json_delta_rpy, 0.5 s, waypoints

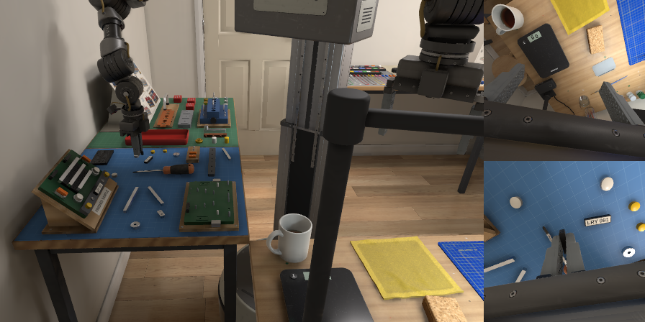R 350 -411 69, 1 0 -100, -91 -42 -1, 7. L 398 412 363, 0 0 -100, 0 100 0, 110. Camera 998 479 590, -72 -51 -47, -59 81 2

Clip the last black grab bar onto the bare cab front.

{"right": {"position": {"x": 14.6, "y": 142.0, "z": -0.5}, "rotation": {"roll": -0.3, "pitch": 0.2, "yaw": -39.8}, "grip": 0.00}, "left": {"position": {"x": 0.5, "y": -0.1, "z": -0.1}}}
